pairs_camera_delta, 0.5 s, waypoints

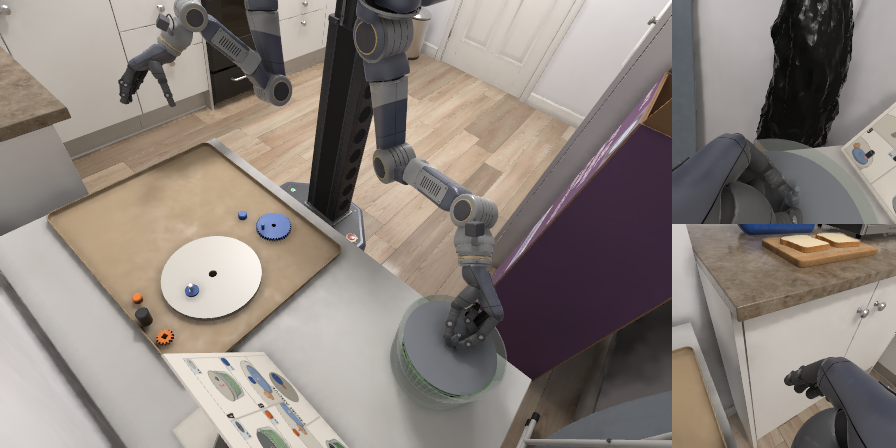R -477 -314 933, -7 94 32, -100 -6 -5, 96, tips 15 -12 123, 21 106 124, 4 106 125, -13 107 122, -28 104 102. L 217 206 665, -61 79 7, -72 -59 37, 2, tips 16 -35 124, 16 -59 125, 7 -45 63, -10 -43 56, -22 -42 50. Base. Camera 726, 14 -64 -75

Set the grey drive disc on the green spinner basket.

R: position x=+0 y=+0 z=+0 | L: position x=+0 y=+1 z=+1 grip=+5 thumb thumb_x=+0 thumb_y=+4 thumb_z=+0 index index_x=+0 index_y=-4 index_z=+0 middle middle_x=+0 middle_y=+0 middle_z=+0 ring ring_x=+0 ring_y=+0 ring_z=+0 little little_x=+0 little_y=+0 little_z=+0
